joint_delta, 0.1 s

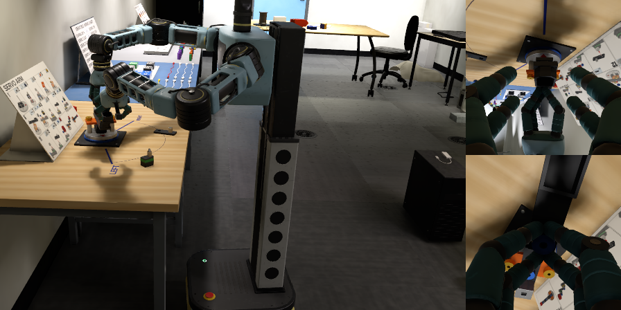R joints 94 19 -96 75 -85 87 -154, 534 -60 169, 0 0 -100, 87 50 0, 0, tips 19 -7 131, 19 7 132, -19 7 132, -19 -7 132. L joints 62 54 -64 110 -85 57 62, 493 76 189, 19 -68 -71, 96 27 0, 54, tips 19 35 131, 19 -35 131, -19 -35 131, -19 35 131. Torso joints 700. Base. Camera 315 1659 674, -14 -92 -37, -99 13 6

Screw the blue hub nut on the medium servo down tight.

Rt500511493i500481489m500482489r500518489 Lt500499500i500500500m500500500r500500500 B500500500
